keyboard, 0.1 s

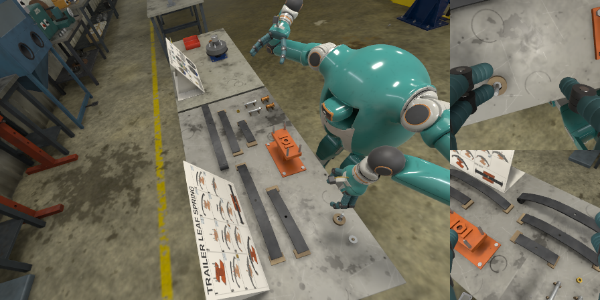R 110 459 881, -56 57 -61, -77 -8 63, 126, tips 0 -75 146, 12 74 147, -12 74 147. L 260 679 322, -23 96 15, 1 -15 99, 63, tips 0 43 146, 12 -38 147, -12 -38 147. Base. Camera 864, -13 77 63, 99 17 0

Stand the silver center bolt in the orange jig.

L> d12 f11 s6 k1 q3 l3 x15 thumb 0 -14 -1 index 0 10 -1 middle 0 10 -1
